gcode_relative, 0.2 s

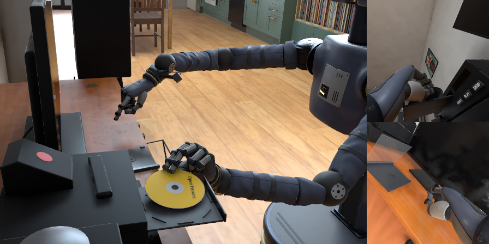R 756 -179 719, 25 10 -96, 89 36 27, 0, tips 33 78 95, 29 110 121, 5 40 64, -10 37 59, -22 37 54. L 756 352 815, 77 64 5, 4 3 -100, 0, tips 17 -41 125, 23 -54 126, 7 -52 125, -10 -43 56, -22 -42 51. Camera 948 1064 1246, -27 -88 -40, -96 28 3

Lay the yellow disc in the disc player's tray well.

T2 G91 G1 X0.3 Y0.4 Z-3.5
T2 M100 (thumb) 0.0 -7.6 -4.6
T2 M100 (index) -0.7 3.9 -2.8
T2 M100 (middle) 0.1 2.8 -2.9
T2 M100 (ring) 0.1 0.3 1.2
